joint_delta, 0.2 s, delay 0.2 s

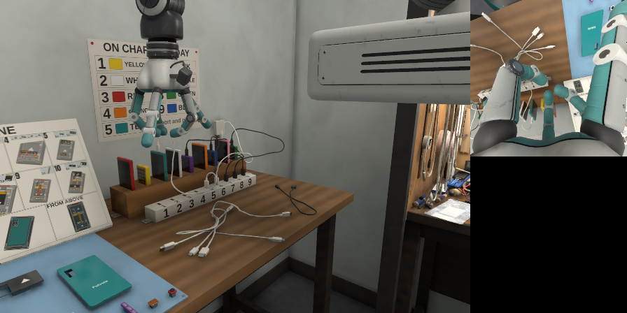R joints -24 28 118 0 33 3, 489 188 250, 2 1 -100, 94 35 2, 20, tips 0 -18 132, 111 -36 131, 10 14 132, -10 14 133, -111 -36 131. Torso joints 851. Base. Camera -31 560 354, 65 -72 -23, -74 -67 -1

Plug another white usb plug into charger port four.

R492628455505438628501t500500500i503499497m500501500r500500500l498499498 B500500500
